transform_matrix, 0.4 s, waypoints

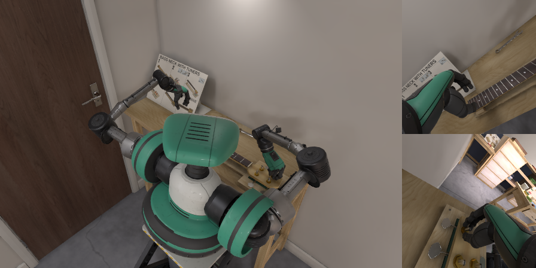R 468 -81 922, -1 1 -100, -17 -99 -1, 9, tips 14 33 124, 24 57 126, 6 56 126, -10 43 56, -22 41 51. L 417 463 1080, -1 0 -100, -100 1 1, 33, tips 15 -23 124, 23 -71 125, 6 -71 125, -10 -40 66, -21 -39 60. Base. Camera -370 -400 1890, 56 51 -65, 68 -73 0
right matrix: 0.986 -0.168 -0.008 0.468 -0.168 -0.986 0.007 -0.081 -0.009 -0.006 -1.000 0.922; gripper: 0.009; thumb: 0.014 0.033 0.124; index: 0.024 0.057 0.126; middle: 0.006 0.056 0.126; ring: -0.010 0.043 0.056; little: -0.022 0.041 0.051
left matrix: -0.008 -1.000 -0.010 0.417 -1.000 0.008 0.002 0.463 -0.002 0.010 -1.000 1.080; gripper: 0.033; thumb: 0.015 -0.023 0.124; index: 0.023 -0.071 0.125; middle: 0.006 -0.071 0.125; ring: -0.010 -0.040 0.066; little: -0.021 -0.039 0.060
base: 0.000 0.000 0.000

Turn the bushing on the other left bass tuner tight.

right matrix: 0.845 0.535 -0.005 0.468 0.535 -0.845 0.009 -0.079 0.001 -0.010 -1.000 0.935; gripper: 0.015; thumb: 0.014 0.029 0.124; index: 0.024 0.061 0.126; middle: 0.006 0.060 0.126; little: -0.021 0.041 0.052
left matrix: -0.008 -1.000 -0.011 0.417 -1.000 0.008 0.002 0.463 -0.002 0.011 -1.000 1.080; thumb: 0.015 -0.022 0.124; index: 0.024 -0.071 0.125
